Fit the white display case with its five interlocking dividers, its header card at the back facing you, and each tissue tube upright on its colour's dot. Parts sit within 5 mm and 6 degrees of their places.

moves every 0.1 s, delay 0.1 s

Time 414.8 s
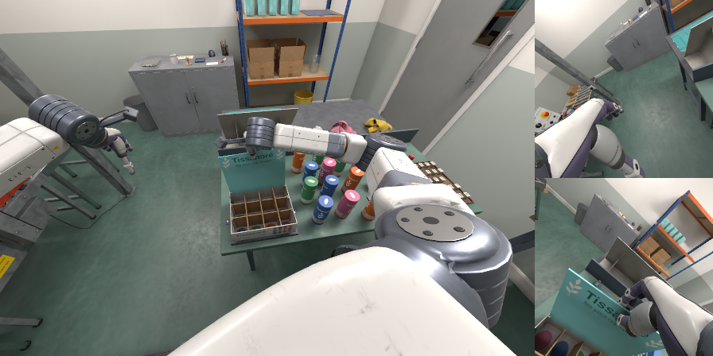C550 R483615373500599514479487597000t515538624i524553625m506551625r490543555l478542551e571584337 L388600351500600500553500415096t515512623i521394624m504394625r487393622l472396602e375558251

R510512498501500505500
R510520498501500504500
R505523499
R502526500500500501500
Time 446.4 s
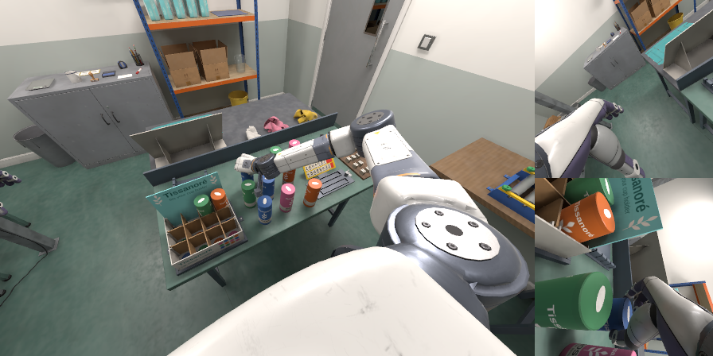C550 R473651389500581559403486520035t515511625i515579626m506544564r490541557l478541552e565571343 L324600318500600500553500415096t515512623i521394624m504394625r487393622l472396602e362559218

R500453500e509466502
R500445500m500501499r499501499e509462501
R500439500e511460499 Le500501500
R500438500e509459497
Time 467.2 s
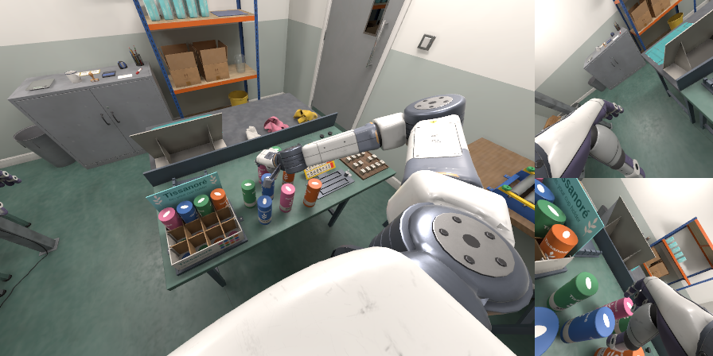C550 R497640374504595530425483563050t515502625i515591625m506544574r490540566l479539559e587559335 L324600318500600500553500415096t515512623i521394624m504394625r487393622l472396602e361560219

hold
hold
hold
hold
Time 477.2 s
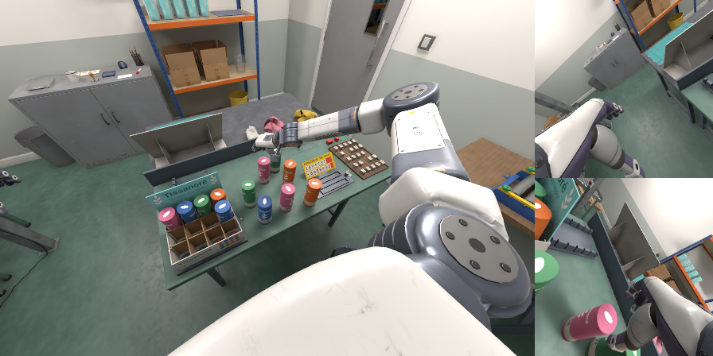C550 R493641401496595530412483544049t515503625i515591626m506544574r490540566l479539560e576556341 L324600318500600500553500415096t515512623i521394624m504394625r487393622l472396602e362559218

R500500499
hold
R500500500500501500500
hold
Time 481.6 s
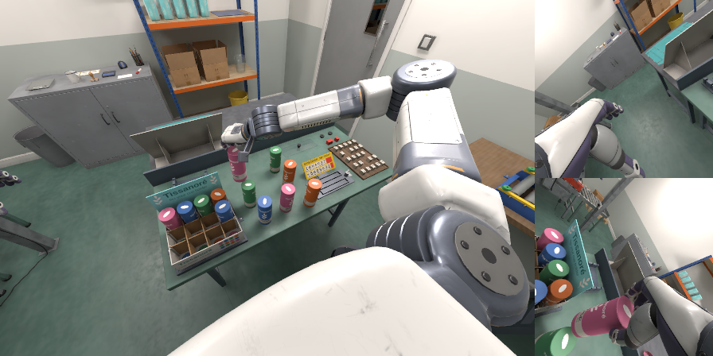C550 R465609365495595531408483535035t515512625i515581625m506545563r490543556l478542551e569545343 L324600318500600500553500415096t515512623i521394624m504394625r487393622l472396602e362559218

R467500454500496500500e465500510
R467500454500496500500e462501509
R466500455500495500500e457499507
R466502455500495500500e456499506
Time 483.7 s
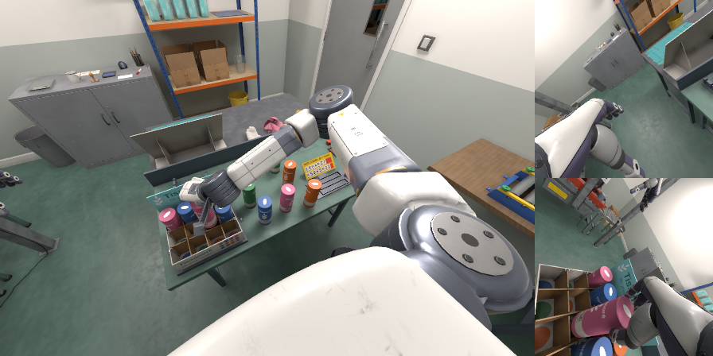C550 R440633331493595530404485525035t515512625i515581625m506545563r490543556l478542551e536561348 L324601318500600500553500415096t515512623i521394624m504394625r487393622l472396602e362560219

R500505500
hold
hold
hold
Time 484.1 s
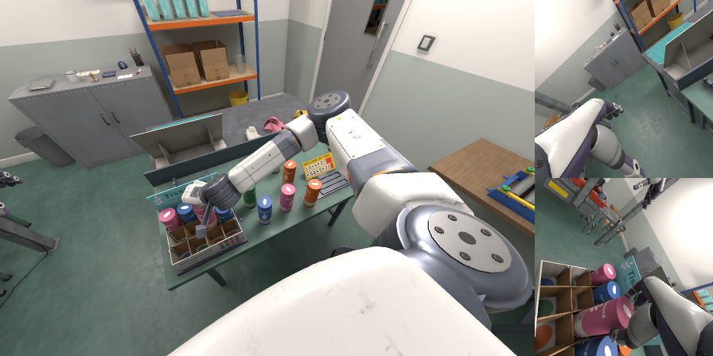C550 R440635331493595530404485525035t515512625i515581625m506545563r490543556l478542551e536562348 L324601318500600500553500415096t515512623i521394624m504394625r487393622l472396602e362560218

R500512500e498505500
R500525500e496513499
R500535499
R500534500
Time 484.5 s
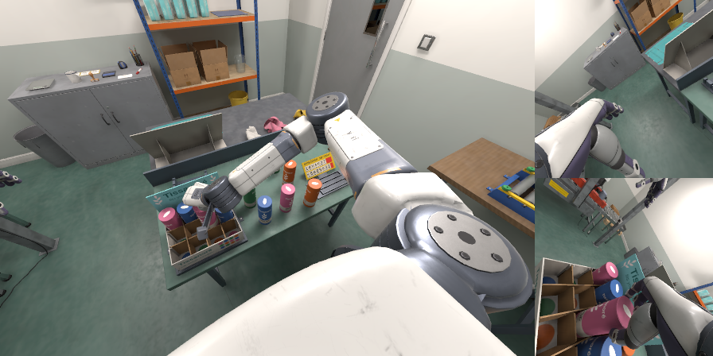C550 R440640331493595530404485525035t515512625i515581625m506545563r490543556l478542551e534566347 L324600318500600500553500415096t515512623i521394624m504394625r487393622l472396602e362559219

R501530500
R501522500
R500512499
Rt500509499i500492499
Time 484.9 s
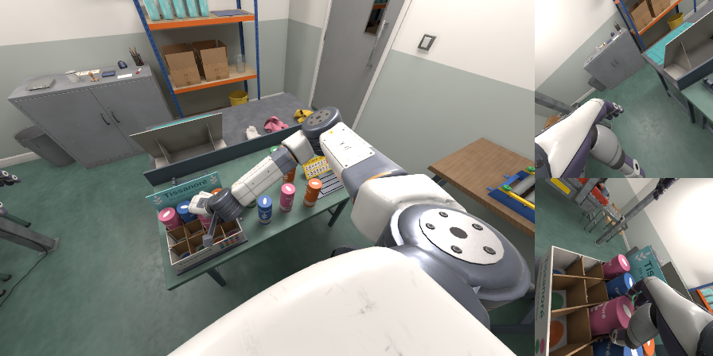C550 R440651331493595530404485525035t515512625i515581625m506545563r490543556l478542551e534573346 L324600318500600500553500415096t515512623i521394624m504394625r487393622l472396602e362559218

Rt500503500i500497500
Rt500499500i500501500
Rt500497500i500503500
Rt501496500i501504500
hold
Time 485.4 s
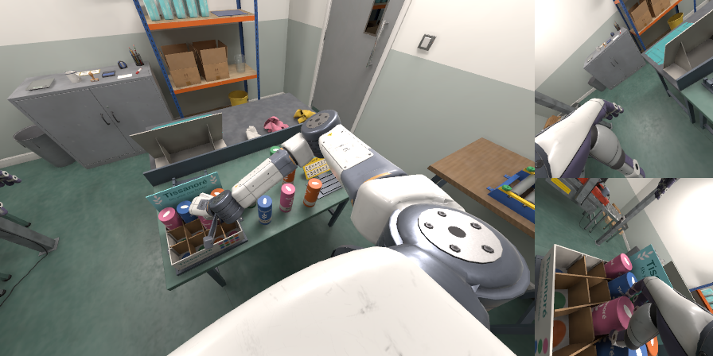C550 R440651330493595530404485525040t515509625i515584625m506545563r490543556l478542551e534573346 L324600318500600500553500415096t515512623i521394624m504394625r487393622l472396602e362559219

Ri500502500m500500501
Rt500499500m500499505r500499502l500499501
R500492500m500498507r500498506l501498505
R501479500m500499507r500498504l500498504e500483503
R510471508t500495500i500506500m500500506r500498506l501498506
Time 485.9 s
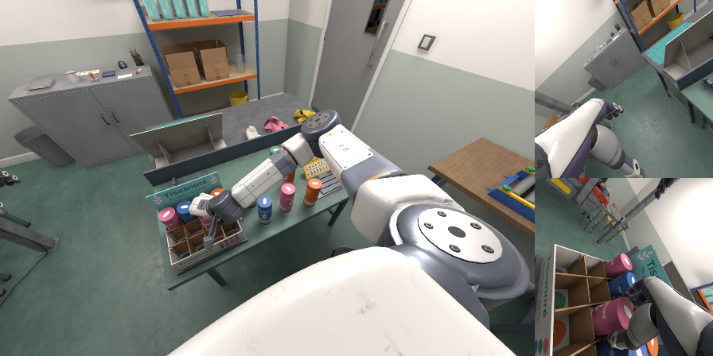C550 R440650330493595530404485525042t516507625i515586625m506543569r490542560l478540554e534571346 L324600318500600500553500415096t515512623i521394624m504394625r487393622l472396602e362559218

R523474522r500499505
R535480535i500504500m500500503l501500504
R539484541l500500502e551476500
R541486543r500500501e550477496
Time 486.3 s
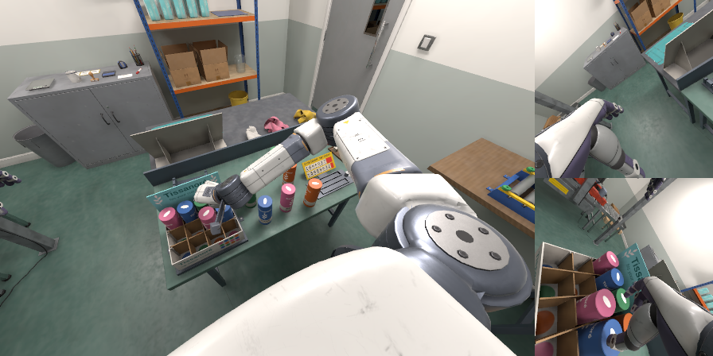C550 R450640340493595530404485525049t515503625i515591625m506543574r490540565l479539559e550562348 L324600318500600500553500415096t515512623i521394624m504394625r487393622l472396602e362559219

R541487542e549478493
R542489540e549483490
R544491539e546484487 Le500499499
R546494537500501501500e544488484
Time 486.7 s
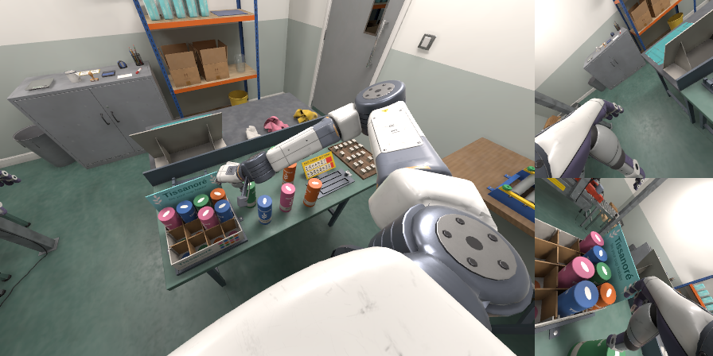C550 R466635356493595530404485525050t516502625i515591625m506543574r490540566l479539559e569554343 L324600318500600500553500415096t515512623i521394624m504394625r487393622l472396602e362559218

R548497536e542493482
R548499534e541498480
R549500535e538500479
R549501534e533501479
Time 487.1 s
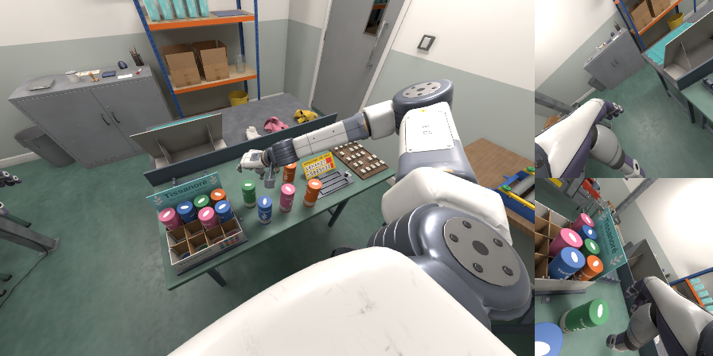C550 R485634370492595530405484526050t516502625i515591625m506543574r490540566l479539559e585553336 L324600318500600500553500415096t515512623i521394624m504394625r487393622l472396602e362559218

R548500532e527497481
R544500530500499500500e518491486
R538499526e512493490
R533500524500500500500e511500491
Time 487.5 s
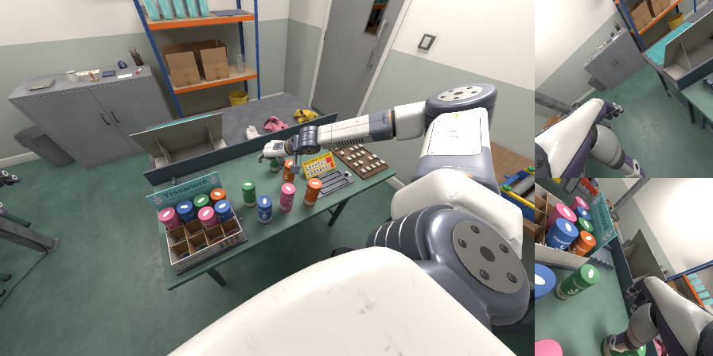C550 R504634383491595530405483525050t516502625i515591625m506543574r490540566l479539559e594550329 L324600318500600500553500415096t515512623i521394624m504394625r487393622l472396602e362559218

R533501523e516512488
R539504527e517521486 Le501500500
R540510526
R529519518
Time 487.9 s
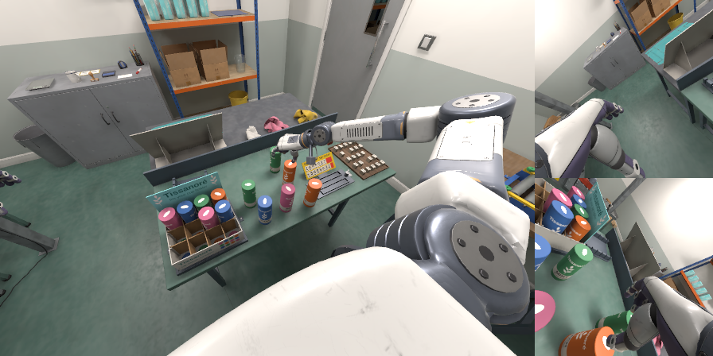C550 R519635393492595529405484526050t516502625i515591625m506543574r490540566l479539559e600556325 L324600318500600500553500415096t515512623i521394624m504394625r487393622l472396602e362559219

R513521509
R503515503
hold
hold
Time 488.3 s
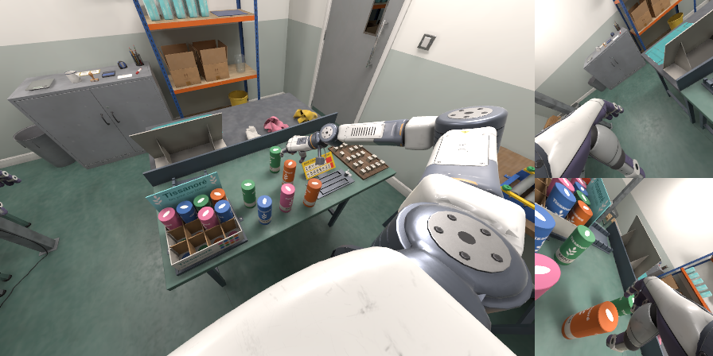C550 R524642396492595529405484526050t516502625i515591625m506543574r490540566l479539559e599559325 L324600318500600500553500415096t515512623i521394624m504394625r487393622l472396602e362559218

hold
hold
hold
hold
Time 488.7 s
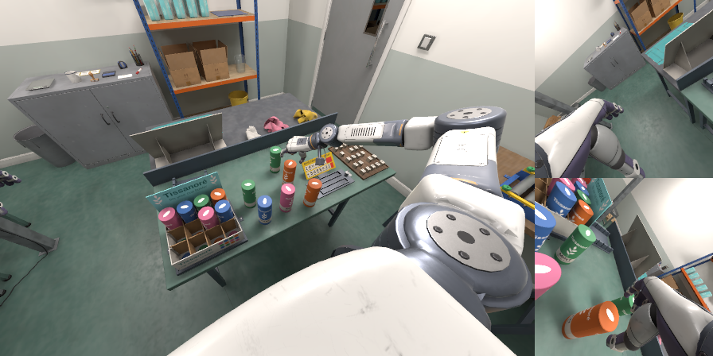C550 R524641396492595529405484526050t516502625i515591625m506543574r490540566l479539559e599559325 L324600318500600500553500415096t515512623i521394624m504394625r487393622l472396602e361559219

hold
R498511499
R498522498
R498528498
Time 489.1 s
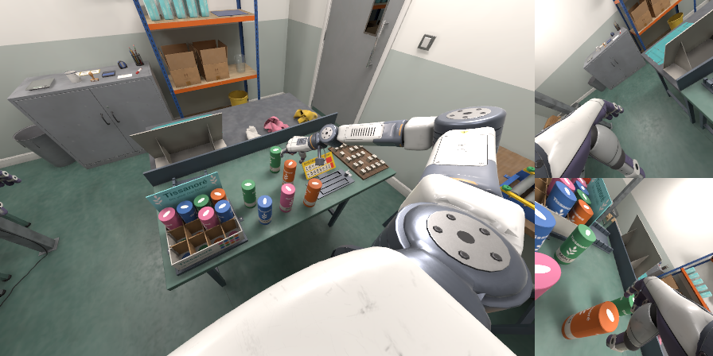C550 R524644396492595529405484526050t516502625i515591625m506543574r490540566l479539559e598561326 L324600318500600500553500415096t515512623i521394624m504394625r487393622l472396602e362559219

R499525500
R500515501501500501500
R500506500
hold
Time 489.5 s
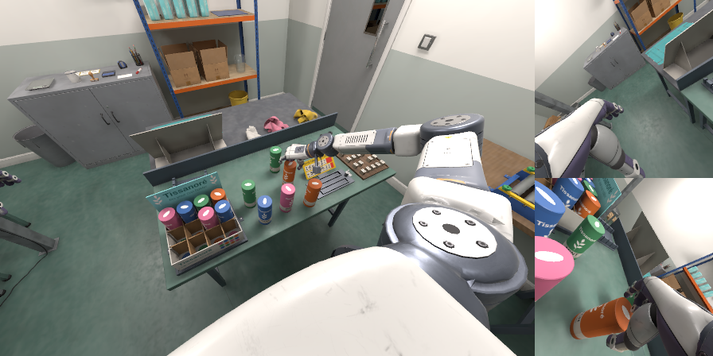C550 R523652396491595530405483525050t516502625i515591625m506543574r490540566l479539559e597565327 L324600318500600500553500415096t515512623i521394624m504394625r487393622l472396602e362559218

Rt499505500i500494500
Rt499511500i500488500
R500501500t500511500i500488500
Rt500509500i500495500
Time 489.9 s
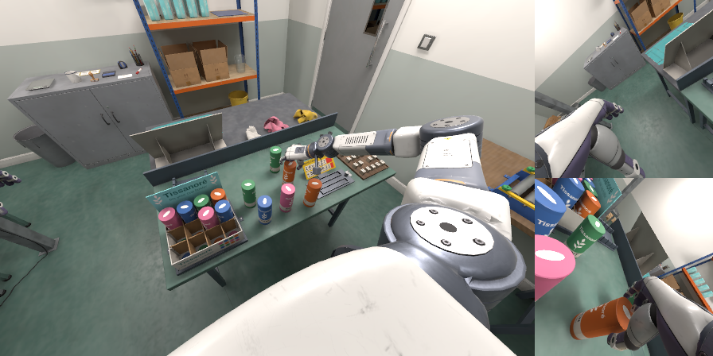C550 R523652396491595530405483525038t515509625i515583625m506543574r490540566l479539559e597565327 L324600318500600500553500415096t515512623i521394624m504394625r487393622l472396602e362559219

Rt500499500
Rt500503500i500494500m500500499r500500499l500500499
Rt501508499i501489499m500500497r500500497l501500497
Rt501511499i501489499
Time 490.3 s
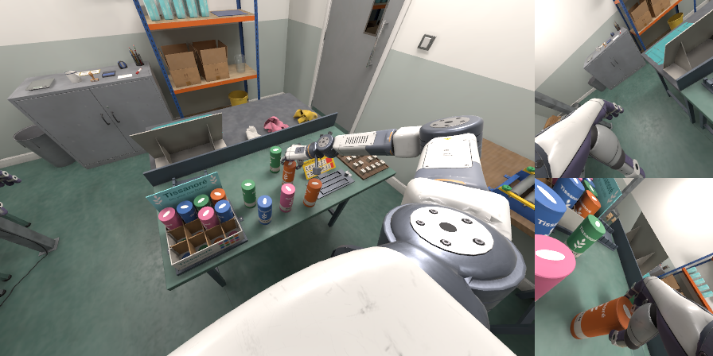C550 R523652396491595530405483525036t515511625i515580626m506543573r490540564l479539558e597565327 L324600318500600500553500415096t515512623i521394624m504394625r487393622l472396602e362559219

Rt500513499i501488499m500500497r500500497l501501497
Ri501488499m500500497r500500497l501501497
Rm500500497
Rt501512499m500500497r500500497l500500498
hold
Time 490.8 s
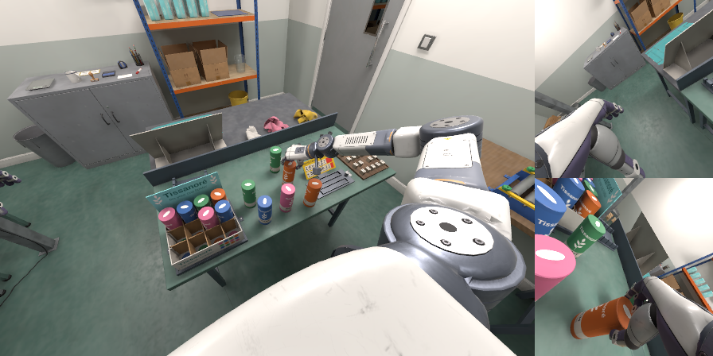C550 R523652396491595530405483525035t515511624i515579626m506543568r491540559l479540554e597565327 L324600318500600500553500415096t515512623i521394624m504394625r487393622l472396602e362559219

Rm500500497r499501497l500500498
hold
Rm500500497l500501498
R499493499
R497481498m500501498r500501499l500501499
R495465498e506478498
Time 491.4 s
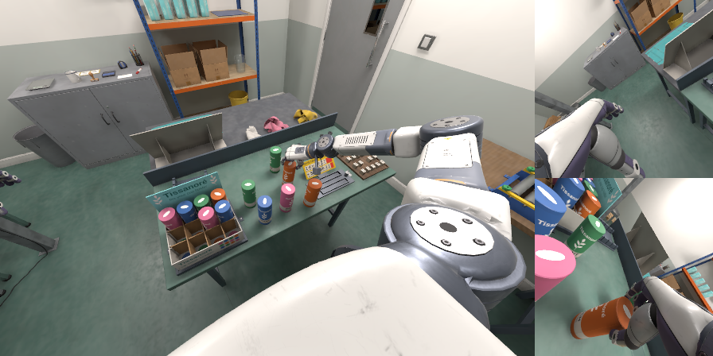C550 R523651395491595530405483525035t515511624i515579626m506543564r490541557l479541551e597563326 L324600318500600500553500415096t515512623i521394624m504394625r487393622l472396602e362559218

R493452496
R492444495m500501499r500502499l500501500
R491443494
R489444493499500500500
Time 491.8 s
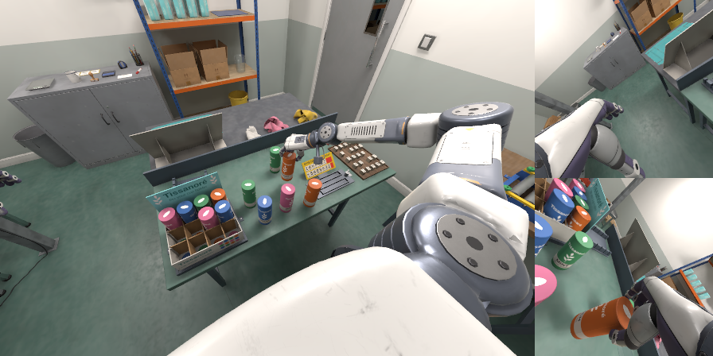C550 R520632394491595530405483525035t515511624i515579626m506545563r490543556l478542551e602555323 L324600318500600500553500415096t515512623i521394624m504394625r487393622l472396602e362559219

R484447491
R475454486
R465466479
R456480474e487488512
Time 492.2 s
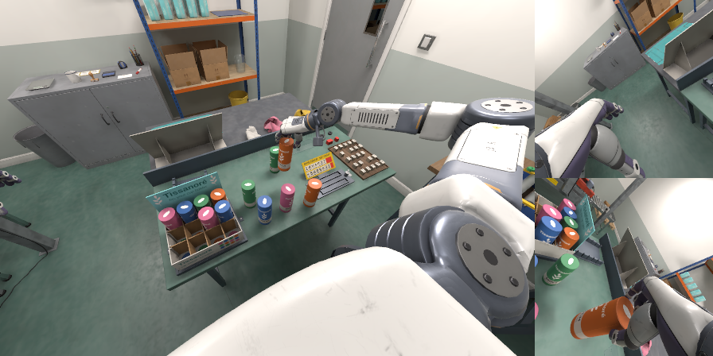C550 R513612389491595530405483525036t515511624i515579626m506545562r490543556l478542551e602552322 L324600318500600500553500415096t515512623i521394624m504394625r487393622l472396602e361559218

R452491472e481485517
R451497471
R451500470
R451500469
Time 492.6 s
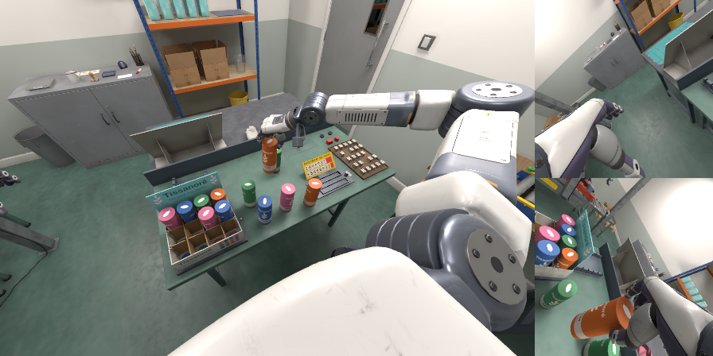C550 R494608378491595530405483525036t515511624i515579626m506545562r490543556l478542551e594546329 L324600318500600500553500415096t515512623i521394624m504394625r487393622l472396602e362559219

R451500470
R451500470
R451500469
R454500466e457498520
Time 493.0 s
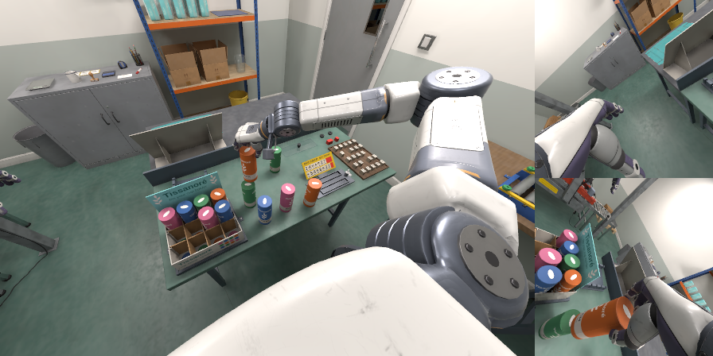C550 R474608366491595530405483525036t515511624i515579626m506545562r490543556l478542551e579545339 L324600318500600500553500415096t515512623i521394624m504394625r487393622l472396602e362559219

R456500464e456498518
R458499461e453499515
R460500459e453501513
R461499458
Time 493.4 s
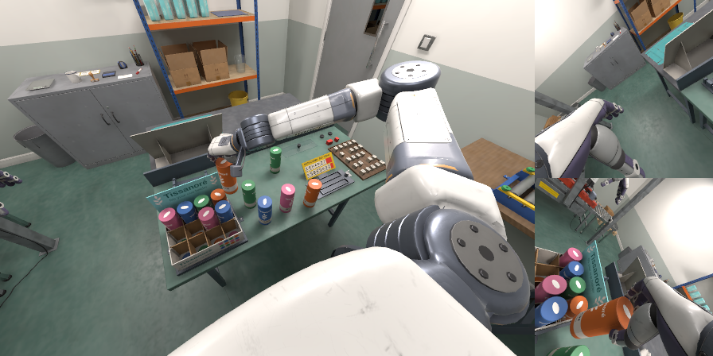C550 R457609352491595529405483525036t515511624i515579626m506545562r490543556l478542551e561545345 L324600318500600500553500415096t515512623i521394624m504394625r487393622l472396602e362559219

R461499457
R462500457e446502505
R462500457e445500502
R463502458e444501498
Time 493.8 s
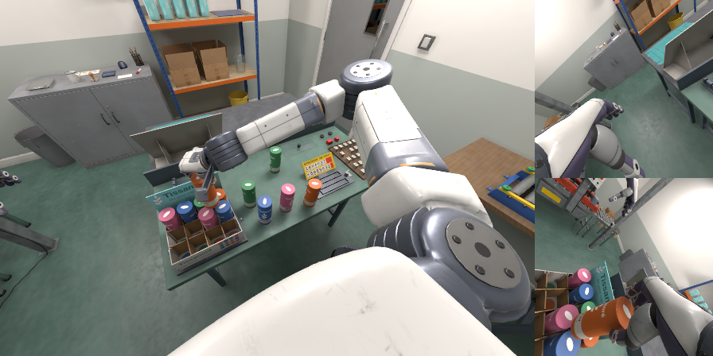C550 R441609335491595529405483525036t515511624i515579626m506545562r490543556l478542551e540546348 L324600318500600500553500415096t515512623i521394624m504394625r487393622l472396602e362559218

R462506459
R467518468
R476535483
R487543498e482527497
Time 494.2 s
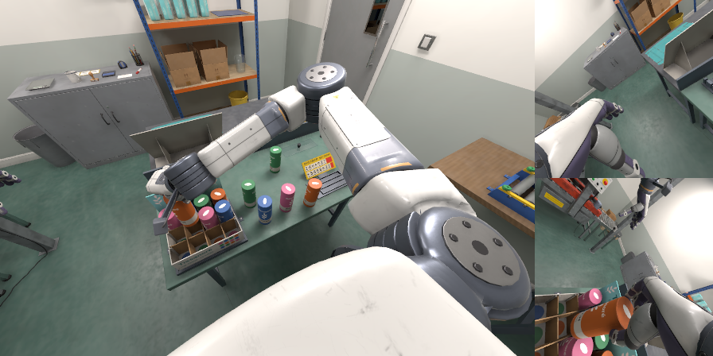C550 R427613320491595529405483525036t515511624i515579626m506545562r490543556l478542551e521552346 L324600318500600500553500415096t515512623i521394624m504394625r487393622l472396602e362559219

R496538506
R500525507
R501512504
R500503501
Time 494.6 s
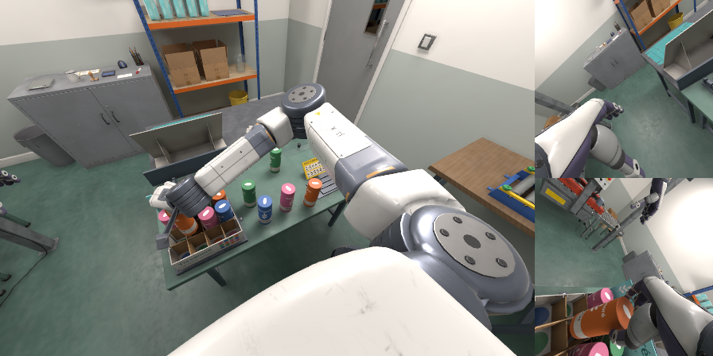C550 R424627322491595529405483525036t515511624i515579626m506545562r490543556l478542551e519558345 L324599318500600500553500415096t515512623i521394624m504394625r487393622l472396602e362559218

hold
Rt499512499i501488498
hold
hold
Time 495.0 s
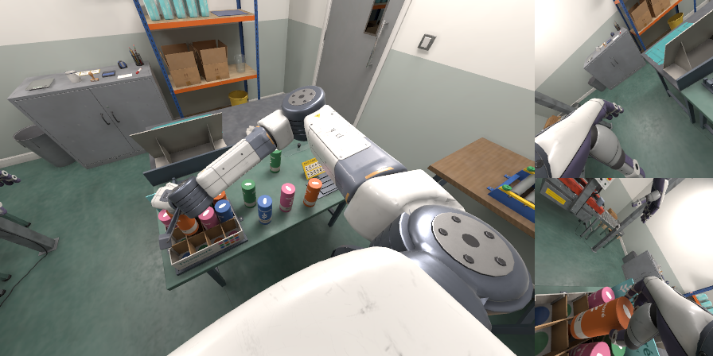C550 R425627322491595529405483525036t515511624i515579625m506545562r490543556l478542551e519559345 L324599318500600500553500415096t515512623i521394624m504394625r487393622l472396602e362559219

R502505503
R503511505500499499500
R503516504
R501516502
